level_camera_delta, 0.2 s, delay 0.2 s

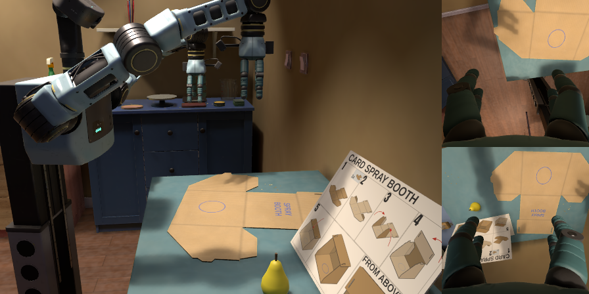R 78 137 991, 0 100 0, 7 0 100, 112, tips 19 -66 131, 19 66 131, -19 66 131, -19 -66 131. L -88 214 1394, 0 100 0, -7 0 -100, 112, tips 19 66 131, 19 -66 131, -19 -66 131, -19 66 131. Base. Camera 552, 0 28 96, 100 1 0

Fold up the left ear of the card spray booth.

R500499501500500500500 L499500500500500500500 B578525496
